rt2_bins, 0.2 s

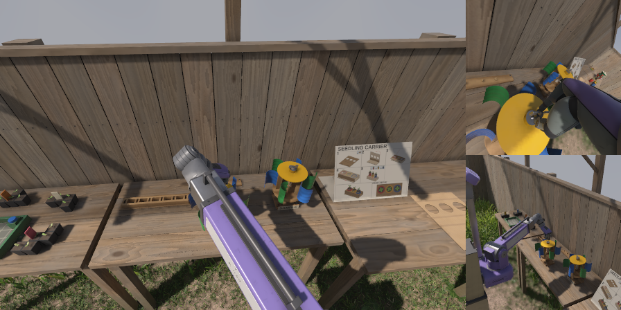R 598 132 275, 1 0 -100, 45 -89 1, 0, tips 15 33 122, 16 60 122, 7 32 70, -7 29 64, -17 31 57. Base. Camera 41 159 875, 77 -12 -63, -15 -99 0

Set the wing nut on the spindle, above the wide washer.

0 128 128 126 128 128 128 255 128 128 128 128 128 128 128 128 128 128 128 128 128 128 128 128 128 128
